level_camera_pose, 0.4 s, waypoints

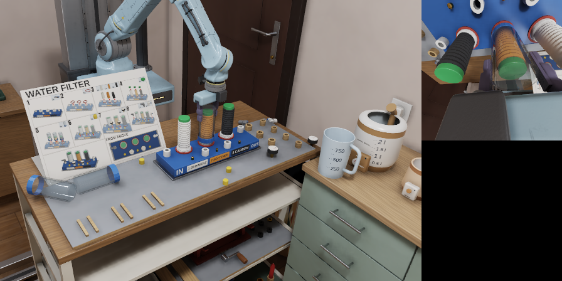R 42 622 1241, 0 100 1, -74 0 -67, 57. Base. Camera 1584, 3 51 86, 100 -5 0
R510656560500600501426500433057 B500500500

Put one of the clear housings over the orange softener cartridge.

R513656554499600501402499519047
